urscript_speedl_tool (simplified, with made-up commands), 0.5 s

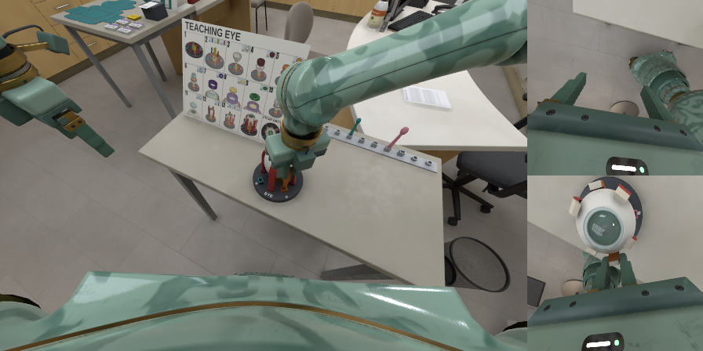R 62 354 224, 0 100 2, 95 0 32, 17. L -348 260 238, 0 100 -1, 89 -1 -45, 96. Base. Camera 480, 0 86 52, 100 0 0

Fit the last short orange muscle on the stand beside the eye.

right: speedl(in_tool([-0.002, 0.000, 0.049, 0.00, 0.00, 0.00]), a=5)
right: rq_move(255)
left: speedl(in_tool([0.000, 0.000, 0.000, 0.00, 0.00, 0.00]), a=5)
left: rq_move(33)
set_base([0.000, 0.000, 0.000])
